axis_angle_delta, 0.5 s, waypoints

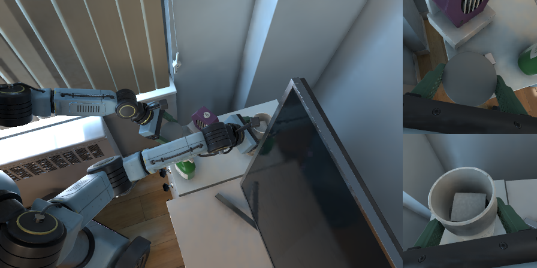R 577 -500 130, 67 -46 -59, -56 -83 0, 77. L 489 -229 22, 20 -60 -78, -94 -33 1, 78. Camera 83 -503 1029, 40 16 -90, 44 -90 4

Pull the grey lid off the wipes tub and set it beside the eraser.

right position: 0.0 0.0 -0.2; rotation: 0.18 0.18 0.97 0.5; gripper: 11.0
left position: 0.0 0.0 -0.2; rotation: 0.95 -0.12 0.29 0.3; gripper: 10.0
